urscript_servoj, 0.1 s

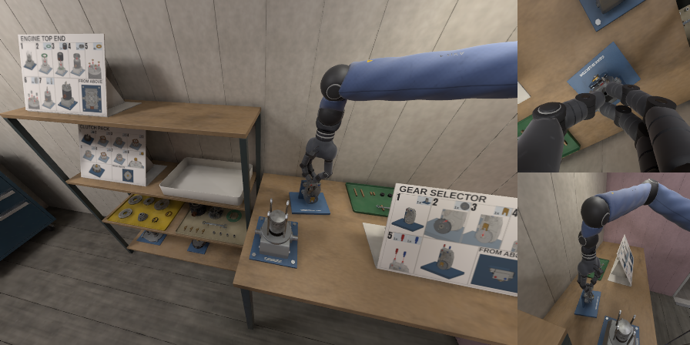R joints 114 25 -107 106 -77 19 109, 728 -51 998, 0 1 -100, 48 88 1, 0, tips 0 -9 176, 15 12 179, -15 5 176. Torso joints 623. Base. Camera 141 18 1451, 76 21 -62, 27 -96 0
servoj([1.9897, 0.4402, -1.8751, 1.8519, -1.3444, 0.3276, 1.8968])
rq_move(255)
set_thumb([0.000, -0.009, 0.176])
set_index([0.015, 0.012, 0.179])
set_middle([-0.015, 0.005, 0.176])
set_torso([0.623])
set_base([0.000, 0.000, 0.0000])

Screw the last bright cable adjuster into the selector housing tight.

servoj([2.0230, 0.4340, -1.9195, 1.8586, -1.3019, 0.3465, 2.0847])
set_thumb([0.000, -0.012, 0.176])
set_index([0.015, 0.014, 0.178])
set_middle([-0.015, 0.007, 0.176])
set_base([0.000, 0.000, 0.0004])
